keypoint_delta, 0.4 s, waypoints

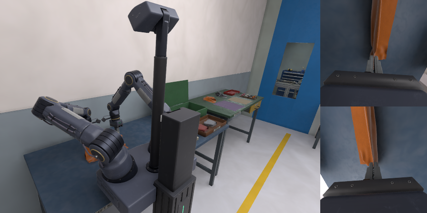R -279 643 1119, 16 97 -16, -69 22 69, 2. L -428 644 969, 16 97 -16, 69 -23 -69, 2. Base. Camera 1523, 2 33 94, 100 -6 0

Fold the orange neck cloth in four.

R467531533512494488519495481 L467531533511494489518495482 B500500500
